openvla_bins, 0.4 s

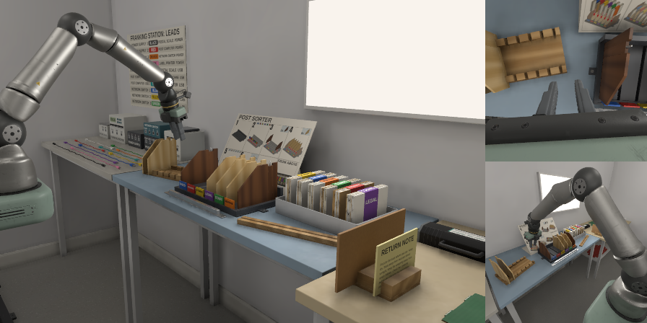R -249 -98 1637, 20 89 41, 74 14 -66, 26. Base. Camera 1238, 0 -98 -21

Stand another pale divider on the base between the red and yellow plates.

71 117 181 128 119 126 60 128 128 128
